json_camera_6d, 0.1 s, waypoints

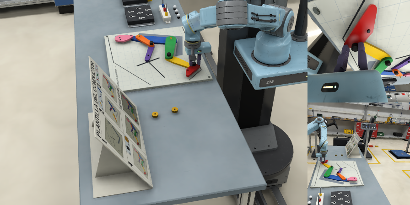R 166 -172 1790, 4 77 64, -98 14 -10, 24. Base. Camera 1061, -5 -77 -64
{"arm": {"position": [0.166, -0.172, 1.790], "rotation": [0.169, 0.626, -0.762, -0.985, 0.140, -0.104], "gripper": 0.024}, "base": [0.000, 0.000, 0.000]}

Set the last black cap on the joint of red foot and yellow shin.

{"arm": {"position": [0.164, -0.175, 1.787], "rotation": [0.162, 0.616, -0.771, -0.986, 0.142, -0.093], "gripper": 0.024}, "base": [0.000, 0.000, 0.000]}
